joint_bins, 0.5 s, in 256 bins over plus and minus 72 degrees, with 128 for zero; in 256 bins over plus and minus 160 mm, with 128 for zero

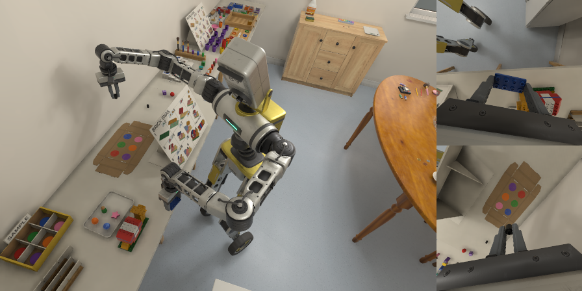R joints 109 74 -88 78 -89 110 -84, 419 -502 1130, 0 0 -100, 100 -2 0, 14. L joints 88 23 -97 99 87 -82 8, 420 49 943, 0 0 -100, 93 37 0, 63. Torso joints 450. Base. Camera 652 531 1892, -45 -50 -74, -81 58 10

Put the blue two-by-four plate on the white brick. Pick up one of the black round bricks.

128 127 128 128 128 128 128 0 128 128 128 128 128 128 128 122 128 146 127 122
